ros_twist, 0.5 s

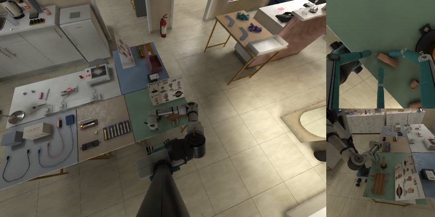R 320 -26 31, 0 0 -100, 40 -92 0, 48, tips 0 -31 200, 26 15 199, -26 15 200. Base. Camera 31 -27 1241, 37 -13 -92, -34 -94 0

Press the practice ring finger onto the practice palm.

twist: {linear: {x: -0.001, y: -0.001, z: -0.012}, angular: {x: 0.00, y: 0.00, z: 0.00}}
gripper: {position: 0.048}
thumb: {thumb_x: 0.000, thumb_y: 0.000, thumb_z: 0.000}
index: {index_x: 0.000, index_y: 0.000, index_z: 0.000}
middle: {middle_x: 0.000, middle_y: 0.000, middle_z: 0.000}
cmd_vel: {linear: {x: 0.000, y: 0.000}, angular: {z: 0.000}}
